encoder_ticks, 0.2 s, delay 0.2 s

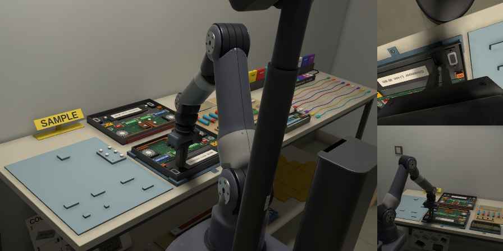R joints 25 40 96 0 44 -26, 443 -180 43, 1 0 -100, -1 100 0, 10. Torso joints 492. Base. Camera -409 768 809, 59 -67 -44, -71 -70 10
2337,2498,3141,2052,2548,1752,10,492,0,0,2048

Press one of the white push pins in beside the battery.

2336,2511,3144,2049,2533,1754,6,491,0,0,2048
